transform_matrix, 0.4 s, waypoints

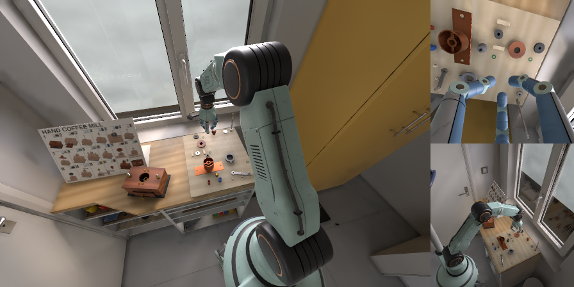R 555 -70 190, 3 -2 -100, 84 -54 3, 26, tips 0 -21 147, 18 10 147, -18 10 147. Base. Camera 37 172 733, 57 -31 -76, -48 -88 0
matrix: 0.538 0.842 0.025 0.555 0.843 -0.538 -0.016 -0.070 0.000 0.030 -1.000 0.190; gripper: 0.026; thumb: 0.000 -0.021 0.147; index: 0.018 0.010 0.147; middle: -0.018 0.010 0.147
base: 0.000 0.000 0.000

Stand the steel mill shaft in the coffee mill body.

matrix: 0.545 0.838 0.008 0.602 0.838 -0.545 -0.003 -0.207 0.002 0.009 -1.000 0.198
